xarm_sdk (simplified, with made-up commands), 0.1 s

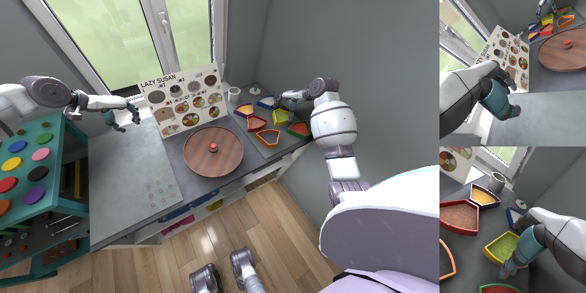R 665 -610 69, -1 0 -100, 100 4 -1, 113, tips 21 -9 153, 30 125 155, 6 125 155. L 748 184 197, 0 0 -100, -53 85 0, 42, tips 22 -27 153, 34 -89 155, 9 -90 155. Base. Head -22 56. Camera 202 -26 673, 51 -20 -83, -37 -93 0
right.set_servo_cartesian([665.2, -610.1, 69.4, -179.6, -0.1, 92.4])
right.set_gripper_position(809)
right.move_thumb(21.3, -9.1, 153.3)
right.move_index(29.9, 124.5, 154.6)
right.move_middle(5.8, 124.5, 154.8)
left.set_servo_cartesian([748.3, 184.2, 197.0, -179.8, -0.1, -147.7])
left.set_gripper_position(302)
left.move_thumb(21.7, -26.8, 152.9)
left.move_index(33.7, -89.4, 154.7)
left.move_middle(8.6, -89.5, 154.6)
base.move(0.0, 0.0, 0.0)
head.move(-21.5, 56.5)

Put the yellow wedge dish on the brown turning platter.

right.set_servo_cartesian([667.9, -612.1, 61.0, -180.1, 0.1, 95.2])
right.move_thumb(21.5, -9.1, 153.3)
right.move_index(29.8, 125.3, 154.8)
right.move_middle(5.8, 124.5, 154.9)
left.set_servo_cartesian([748.5, 183.8, 197.0, -179.8, -0.1, -147.7])
left.set_gripper_position(305)
left.move_thumb(21.8, -26.9, 152.9)
left.move_index(33.6, -89.4, 154.7)
base.move(0.1, 0.1, 0.0)
head.move(-21.4, 56.5)
